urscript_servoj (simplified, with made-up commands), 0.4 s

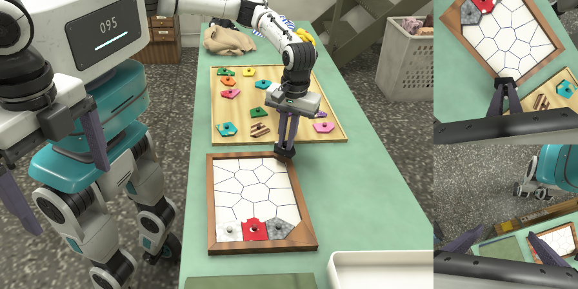R joints 114 75 -84 130 -65 108 -120, 300 -300 310, 0 0 -100, 0 100 0, 128. L joints 73 42 -80 93 78 -89 137, 490 222 88, -1 0 -100, -100 4 1, 13. Torso joints 400. Base. Camera 662 -503 687, -36 68 -64, 89 46 -2
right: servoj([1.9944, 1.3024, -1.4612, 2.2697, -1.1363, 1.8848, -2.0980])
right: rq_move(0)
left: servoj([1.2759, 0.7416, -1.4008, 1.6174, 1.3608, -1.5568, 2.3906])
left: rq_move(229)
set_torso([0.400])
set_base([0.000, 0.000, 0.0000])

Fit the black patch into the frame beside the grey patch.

right: servoj([1.9956, 1.3027, -1.4601, 2.2681, -1.1339, 1.8860, -2.0989])
left: servoj([1.3219, 0.3863, -1.4262, 1.3136, 1.3392, -1.5601, 2.4421])
left: rq_move(255)
